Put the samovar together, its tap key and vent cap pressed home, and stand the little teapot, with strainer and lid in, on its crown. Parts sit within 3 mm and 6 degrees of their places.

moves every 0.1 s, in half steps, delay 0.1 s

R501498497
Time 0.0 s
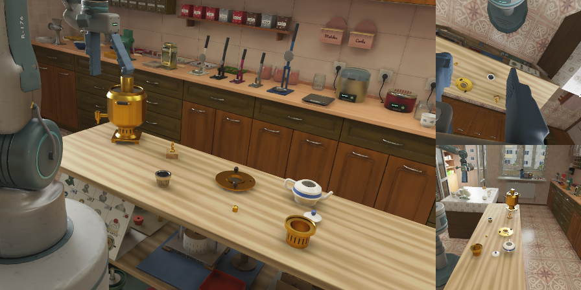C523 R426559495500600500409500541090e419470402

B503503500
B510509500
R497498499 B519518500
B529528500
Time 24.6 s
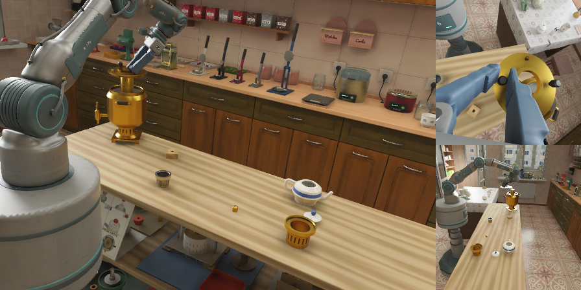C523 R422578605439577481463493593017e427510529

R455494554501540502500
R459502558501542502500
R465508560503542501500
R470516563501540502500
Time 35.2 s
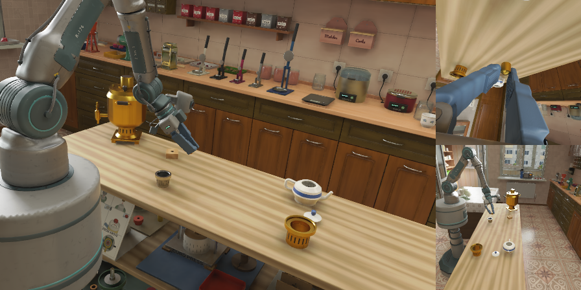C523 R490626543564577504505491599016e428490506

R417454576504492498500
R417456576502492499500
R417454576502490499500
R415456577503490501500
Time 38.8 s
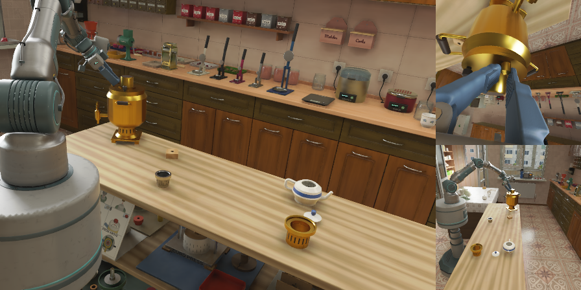C523 R402603643557577528470487595017e381516538

hold
hold
R501494497
R500488500
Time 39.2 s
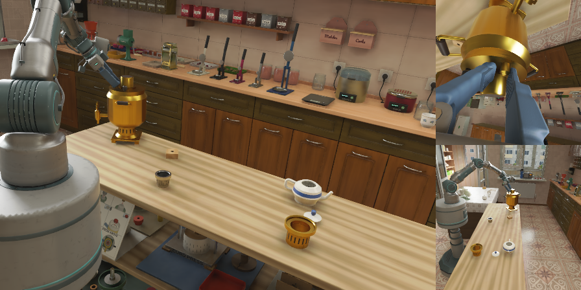C523 R402603643557577528471487595025e381516538

R500478500
R499466498
R501464491497500497500
R502474484490500496500
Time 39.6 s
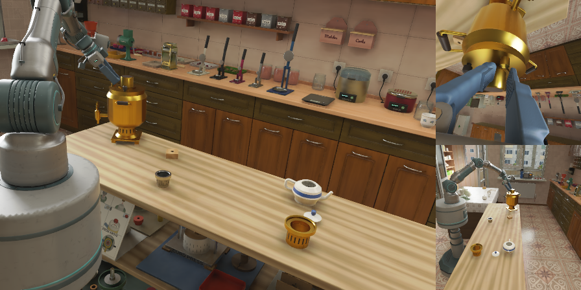C523 R402598643558577528470488595025e381514537

R501490478485500495500
R499496477482500494500
R500498478485500495500
R499504487
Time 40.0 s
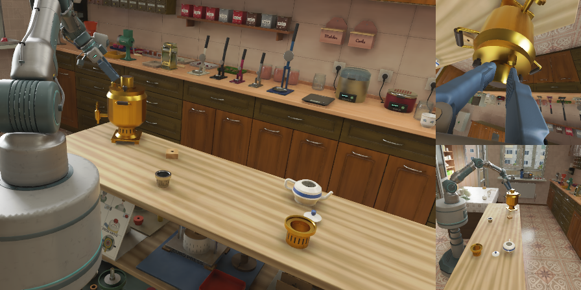C523 R402597639560578519470500595025e380516538

R502514495
R503524497
R501530497
R501542497
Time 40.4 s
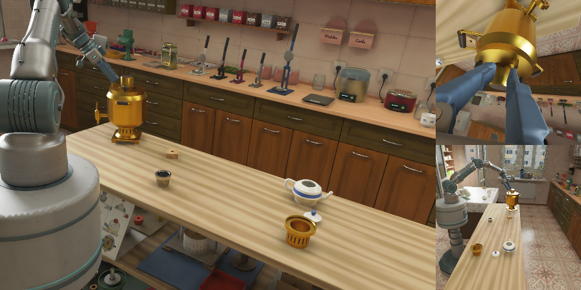C523 R402599639561577519470500595025e380517538

R502546499
R503548497
R503536497
R503516497
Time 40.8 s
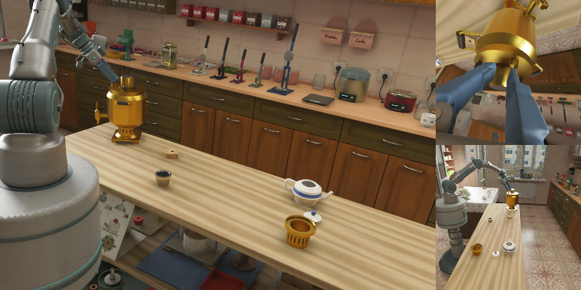C523 R402599639561577520470499595025e380518539

R503498497
R503480497
R503472497
hold
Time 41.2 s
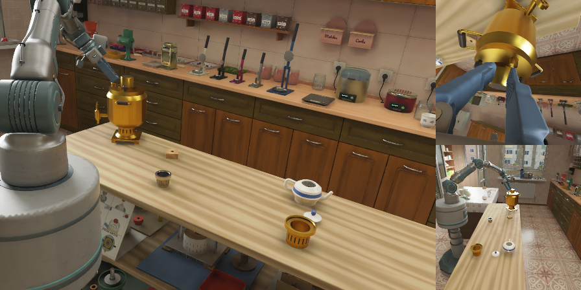C523 R402596639560578518470501595025e380516538

hold
hold
R501496497
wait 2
R502496495
R504496494
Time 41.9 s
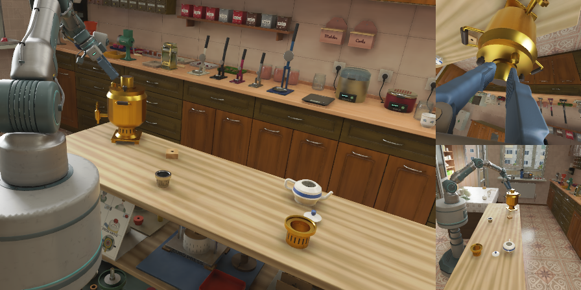C523 R402596639560578518470501595025e380516537

R504496494
hold
hold
R507478482
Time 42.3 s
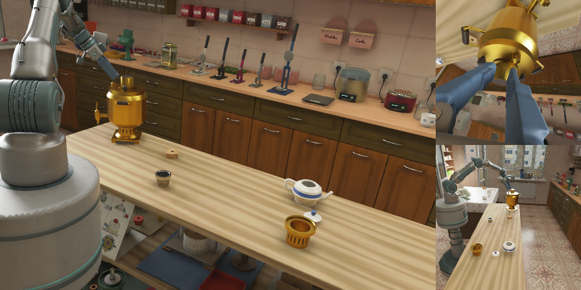C523 R402595639560578518470501595025e380515537

R517460463
R541456437502502499500
R563472417502504499508
R582492411499504498500
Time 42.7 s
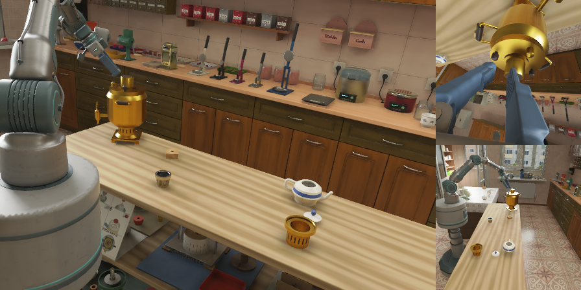C523 R411589626561577518471500596032e384503528

R587502413499504498500
R591512416499504498500
R591512416500504500500
R591514416500504500500
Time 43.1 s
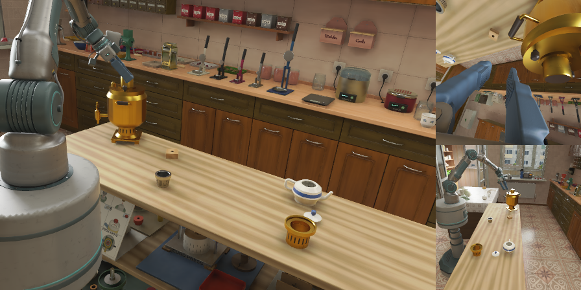C523 R429591609562577517473500596033e392492518

R591514418499506498500
R591516418
R592516420501504497500
R592516420502504499500
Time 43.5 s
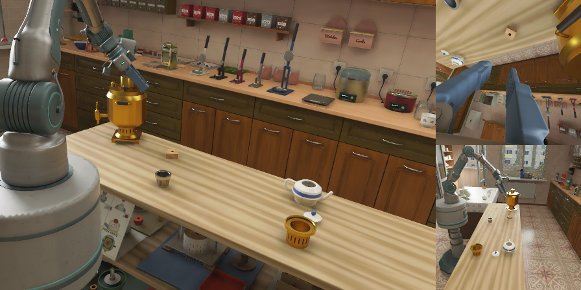C523 R447595593563576516476499597033e400486509

R592516420501506497500
R592516420
R592518420499504498500
R592518420499504498500
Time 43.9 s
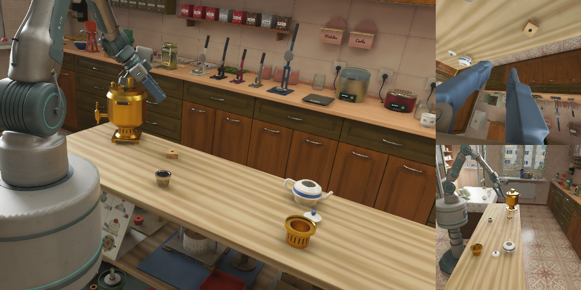C523 R465599578564575515478499598033e407483503

R593518422501504497500
R590518421501504497500
R590518421
R590518421499504498500
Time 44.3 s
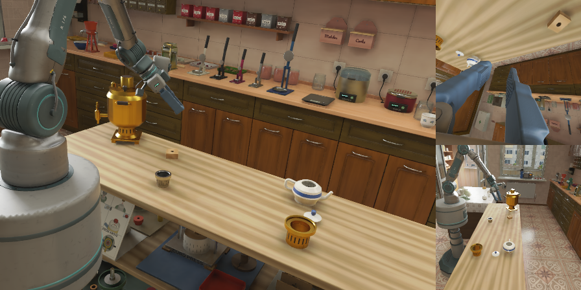C523 R484603562565574514480499598033e415481497

R590518421499506498500
R588522420
R588524420500504500500
R588526420500504500500
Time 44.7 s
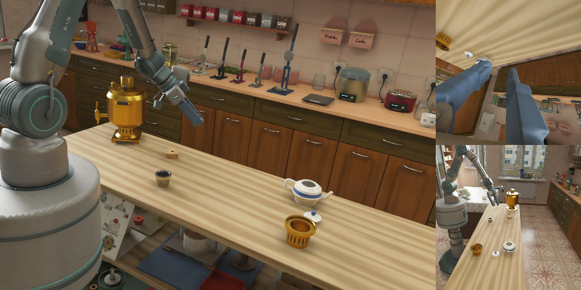C523 R499607548566574512482499598033e424482494

R588528420
R586532421497504499500
R585534423497504499500
R586534425498504501500
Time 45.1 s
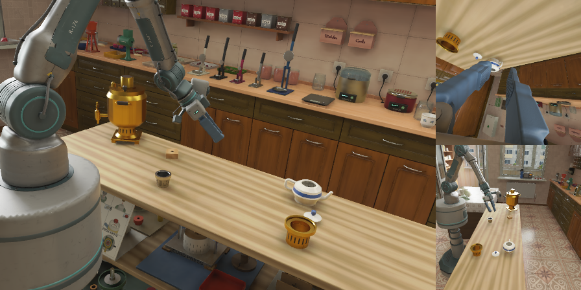C523 R519615530565575510485500599033e436485491

R586534425498504501500
R586534425497504499500
R584538426
R587538429499504498500
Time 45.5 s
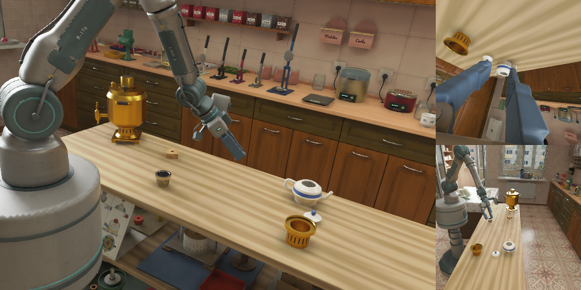C523 R535622517565575508487501599033e450491487

R588538431
R589538432
R588538431
R589538432
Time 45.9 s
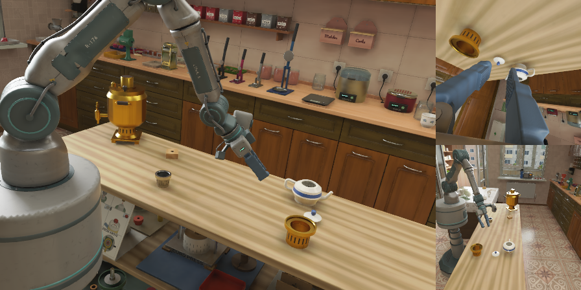C523 R555632502565575508488500599033e464500481

R588540435501502497500
R588540435
R585538438
R572530448
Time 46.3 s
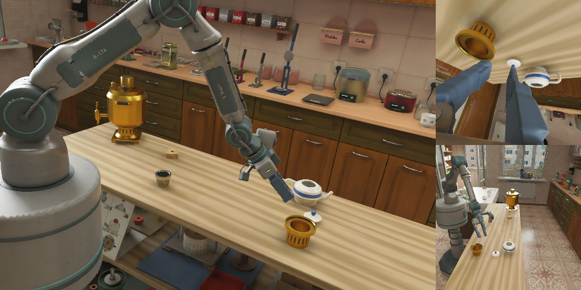C523 R573640489566575508489500599033e477511473

R551520461
R524508479501500497500
R506500493
hold
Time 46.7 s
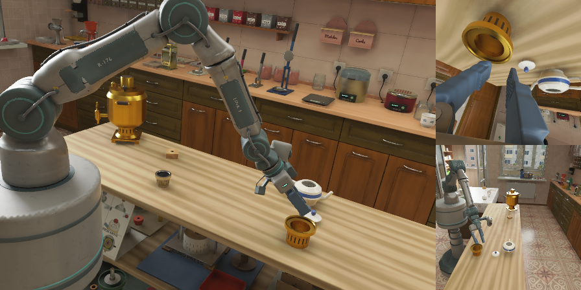C523 R578642485566574508489499599033e481516470

hold
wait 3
R496496502
R494496502
hold
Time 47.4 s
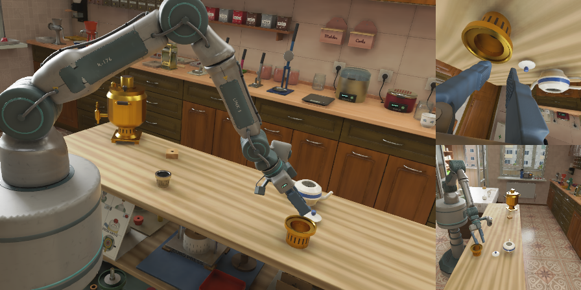C523 R578642486566574508488500599033e481516471

hold
hold
R499516498
R498534496
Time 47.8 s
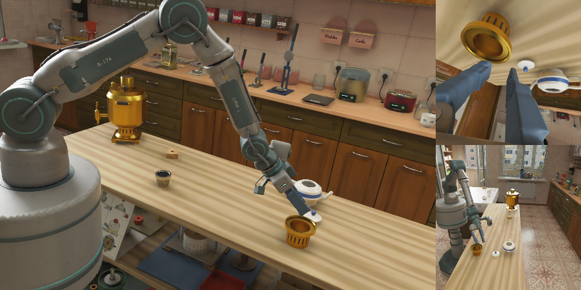C523 R578645486566574508489499599033e481516471

R498544496
R500536496
R498530494
R497520493
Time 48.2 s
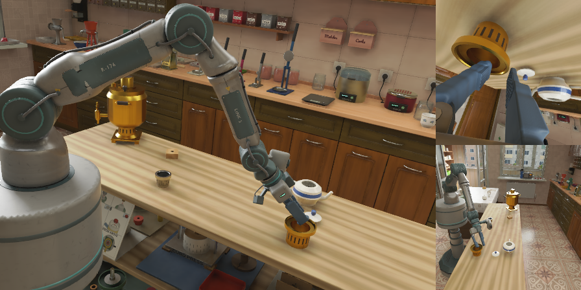C523 R578652485566574508489499599033e485522471

R496510495
hold
hold
R497496499500500500467
hold
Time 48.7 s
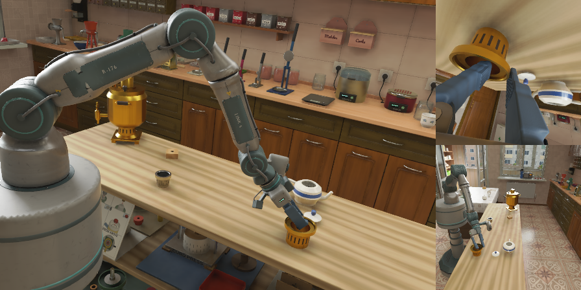C523 R578653484566574508488500599033e485523471

hold
hold
hold
hold
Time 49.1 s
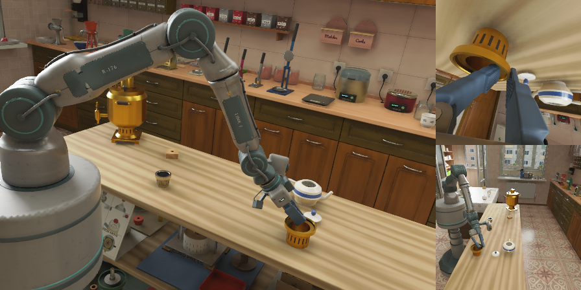C523 R578653484566574508489500599016e485523471

R497494499
R497482499
R494468502
R475448517499494498500
R450438536497488499500
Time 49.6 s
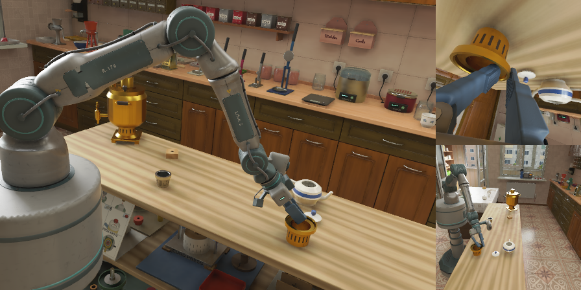C523 R576649486566574509487499599016e483519471

R428434556497484499500
R417442565496482502500
R412446569496480502500
R413446571498478501500
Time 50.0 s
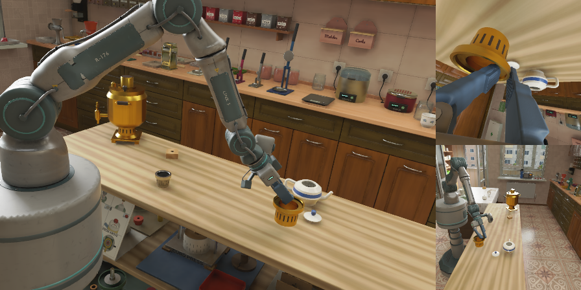C523 R563639496565575514478501597016e472506476

R412446574500478500500
R413448576500478500500
R413450576498478501500
R411452577498476501500
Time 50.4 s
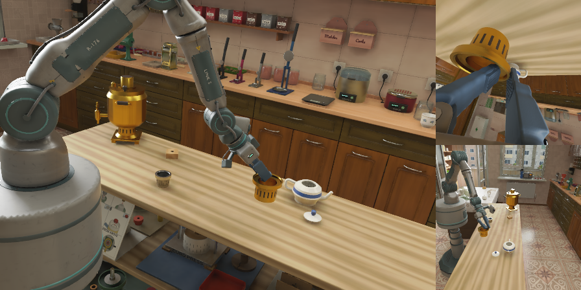C523 R545628513562575524462501592016e460496480

R411454577500476500500
R411456578500476500500
R411456578500478500500
R410456579500478500500
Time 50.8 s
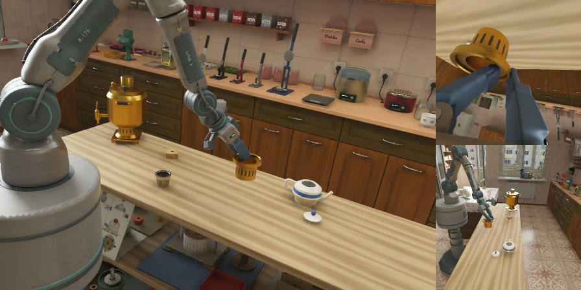C523 R528619529557575533448502586016e448488483

R410456579500476500500
R410456579499476498500
R410458579500476500500
R410458579502476499500
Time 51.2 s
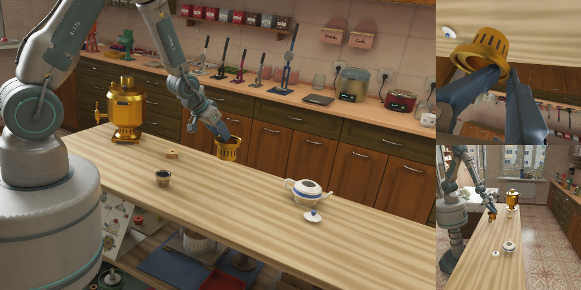C523 R512612543553575540437502578016e436483485

R410460579500476500500
R408460580500476500500
R408460580500478500500
R408460580503478501500
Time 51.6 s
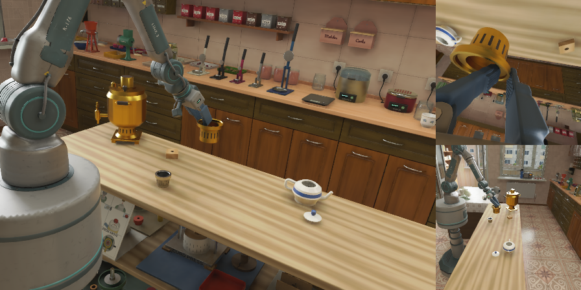C523 R493604561545575549425502566016e425479486

R408460580503476501500
R408460580503476501500
R408462580500476500500
R406462581500476500500
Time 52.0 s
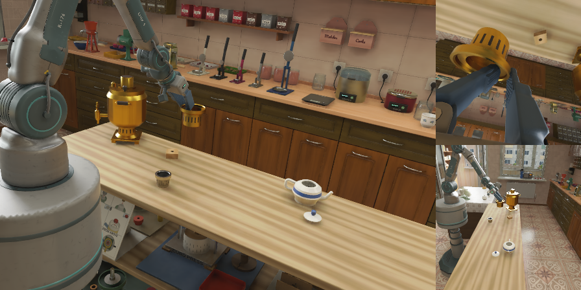C523 R475597577536575556416500554016e418478487

R405460579500476500500
R405460579503478501500
R406460576503478501500
R406462576502478499500
